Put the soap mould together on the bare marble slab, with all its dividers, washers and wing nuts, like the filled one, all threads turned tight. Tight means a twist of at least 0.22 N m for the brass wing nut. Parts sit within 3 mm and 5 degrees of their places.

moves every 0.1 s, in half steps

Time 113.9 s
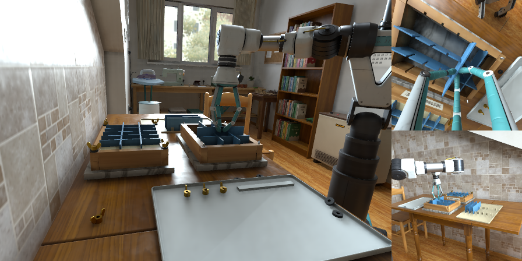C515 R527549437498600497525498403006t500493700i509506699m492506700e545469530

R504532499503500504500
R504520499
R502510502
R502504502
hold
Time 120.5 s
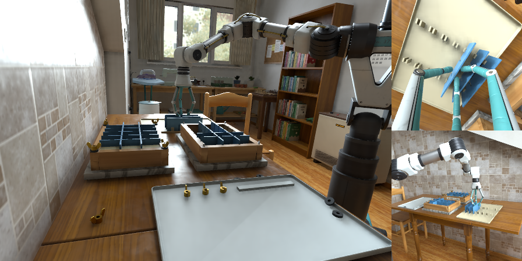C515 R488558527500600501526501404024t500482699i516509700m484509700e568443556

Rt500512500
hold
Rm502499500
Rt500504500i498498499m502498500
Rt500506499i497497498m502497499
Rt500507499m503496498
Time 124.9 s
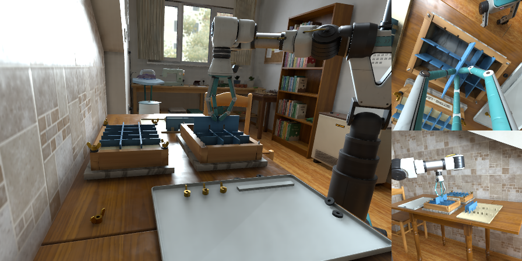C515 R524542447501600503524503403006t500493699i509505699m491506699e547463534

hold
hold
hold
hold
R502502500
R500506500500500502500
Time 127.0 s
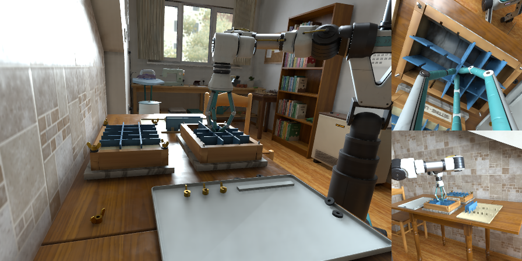C515 R524553447499600504524504403006t500493699i509505698m491506699e547465533

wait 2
Rt500501500i500500501m500500501
Rt500501500
Rt500499500i501500500m499500500
R502498500i501500499m499500499
Rt500498499i502500499m498500499
Rt500498500i503501500m497501500
Rt500497500i504501500m496501500
hold
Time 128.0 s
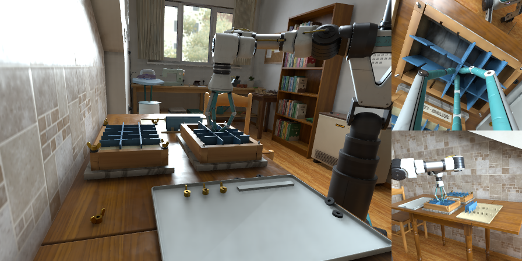C515 R524554447499600504524504403010t500490699i510507698m490507698e547465533

Rt500499500i504501501m495501501
Ri505501501m495501501
Rm494501501
R504498497i505501501
R504496497i505501501m493502502
R503488495i506501502
R504476497m493502502
R504460499
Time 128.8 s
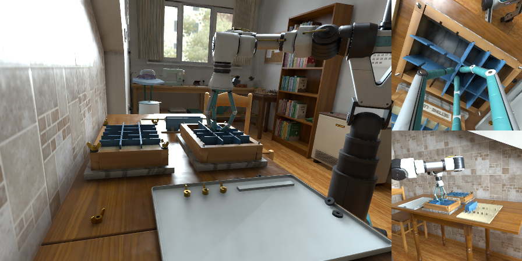C515 R524552447499600504524504403017t500488699i515508699m486508699e547466532

R502450502m496501501
R502456502i497499499m500500501
Rt500497500i495499499m504499500
Rm505498499
Ri498500500m504499499
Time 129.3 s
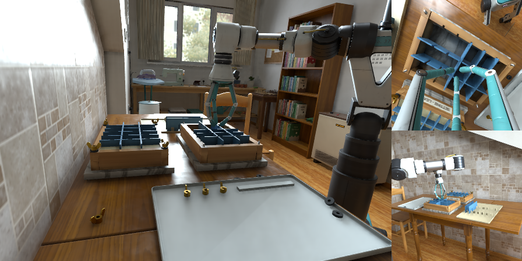C515 R524546447499600504524504403017t500486699i513507699m486508700e547464533

hold
hold
R491492524
R477486554
R457486595e541420557
R444488624
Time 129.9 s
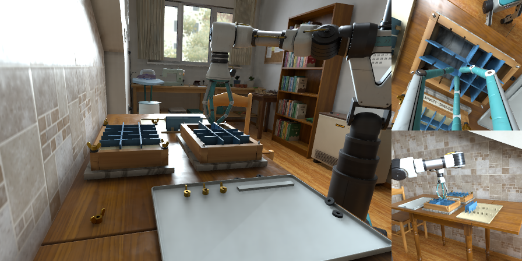C515 R521545453499600504524504403016t500485699i512507699m487508699e550458537

R436494642498500498500
R432496651
R429496656496498499500
R429494656
R429494656
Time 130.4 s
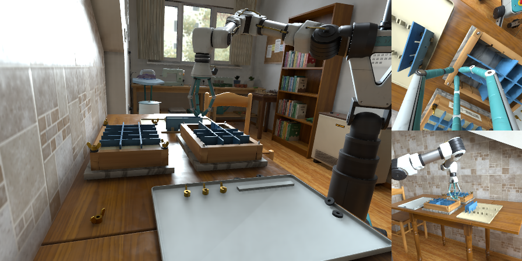C515 R509545480500600502525502403016t500485699i512507699m487508699e563440549

R429496656498500500500e535482529
R430500652498500500500
R434504643
R451520615
R468534578
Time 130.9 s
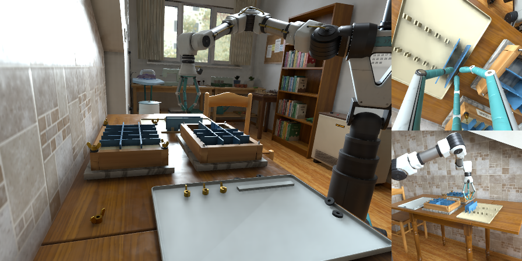C515 R493545513500600500525500403016t500485699i512507699m487508699e569437554

R484534542
hold
hold
hold
hold
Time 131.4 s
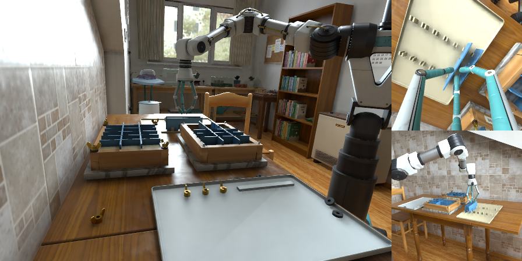C515 R491550518500600501525501403016t500485699i512507699m487508699e568438554

hold
hold
R504506499498498500500t500496500i503502500m497501500
R504516501
R504526501
R502530502
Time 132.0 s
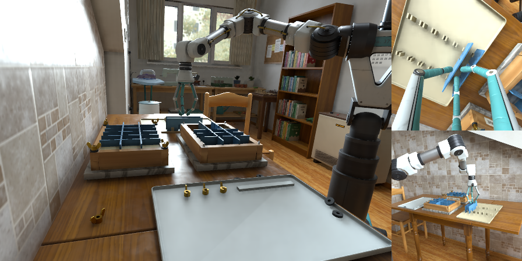C515 R491553518500600500526500404023t500482699i515509699m485509699e568439554

R502530500
R502524500
R502514500
hold
R502500502
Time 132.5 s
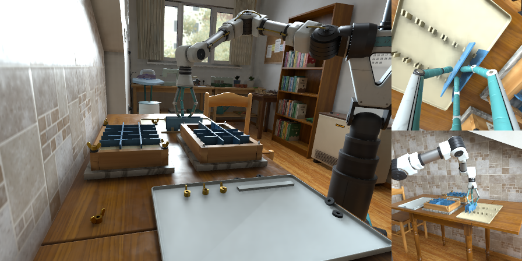C515 R491557518500600500526500404023t500481699i515509699m484509699e566440553

hold
hold
Rt500512500i494496500m506497500
hold
hold
Rt500503500
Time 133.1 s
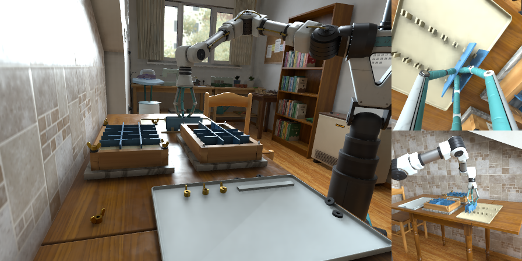C515 R491557518500600500526500404009t500492700i511507699m489507699e566441553

Rt500504499i497498500m502498500
Rt500506499i496497500m503497500
Rt500507499i496496500m504496500
Rt500507499i496495500m504495500
Rt500508498i496494499m504494499
Rt500508497i496493498m504494498
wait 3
R504464501
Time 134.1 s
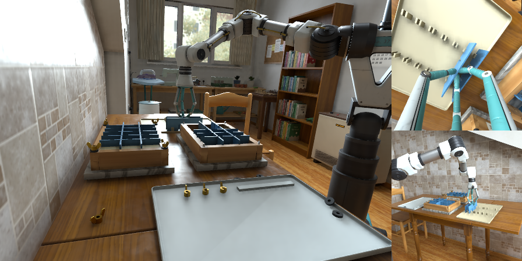C515 R491557518500600500526500404006t500493700i509506701m491506701e566440553

R504426499
R507378492
R516354478498500500500
R536376437
R559416393
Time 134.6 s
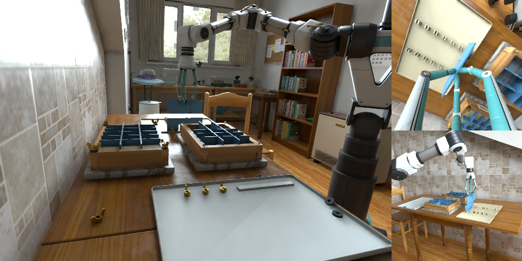C515 R492537515499600500526500403006t500493700i509506701m491506701e572434556

R578458355
R585482339
R588492334
R588496336
R588498338
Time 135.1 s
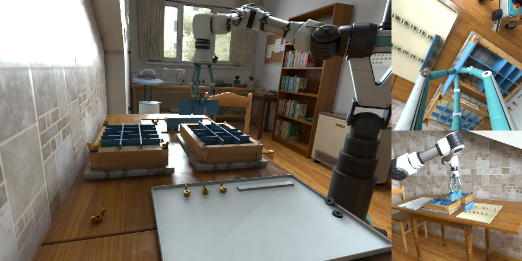C515 R510532480499600500526500403006t500493700i509506701m491506701e567434551

R583500343e433566453
R570510369
R553518401
R533518442
hold
